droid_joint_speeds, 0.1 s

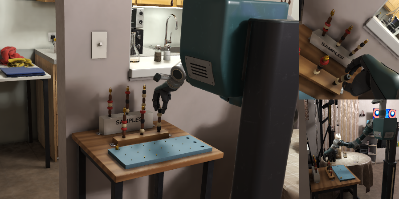R joints 26 28 -29 96 17 -70 30, 607 -156 130, 6 0 -100, 100 1 6, 24, tips 15 27 124, 23 66 126, 6 66 126, -10 41 63, -22 40 57. Torso joints 837. Base. Camera -636 640 574, 83 -49 -26, -50 -86 5

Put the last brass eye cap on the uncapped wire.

[0.00, 0.00, 0.00, 0.00, 0.00, 0.00, 0.00, 0.75, 0.000, 0.000, 0.000, 0.000, 0.000, 0.000, 0.000, 0.000, 0.000, 0.000, 0.000, 0.000, 0.000, 0.000, 0.000, 0.000, 0.000, 0.000, 0.00]
